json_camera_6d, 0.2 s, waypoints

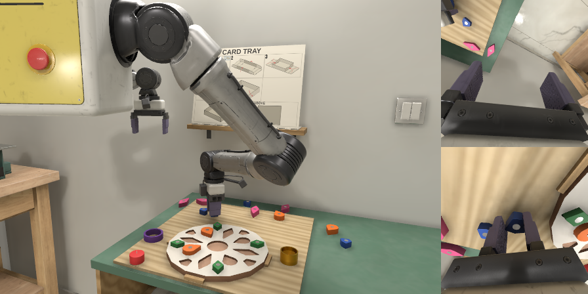R -23 217 1012, -1 98 18, 24 18 -95, 29. L -244 -59 1016, -1 98 18, -100 -2 6, 94. Base. Camera 1290, 1 -98 -18
{"right": {"position": [-0.023, 0.217, 1.012], "rotation": [0.970, -0.036, 0.241, 0.243, 0.177, -0.954], "gripper": 0.029}, "left": {"position": [-0.244, -0.059, 1.016], "rotation": [-0.059, 0.176, -0.983, -0.998, -0.023, 0.056], "gripper": 0.094}, "base": [0.000, 0.000, 0.000]}

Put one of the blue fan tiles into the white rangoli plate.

{"right": {"position": [-0.029, 0.199, 0.997], "rotation": [0.987, -0.021, 0.157, 0.158, 0.179, -0.971], "gripper": 0.000}, "left": {"position": [-0.244, -0.059, 1.016], "rotation": [-0.059, 0.176, -0.983, -0.998, -0.023, 0.056], "gripper": 0.094}, "base": [0.000, 0.000, 0.000]}
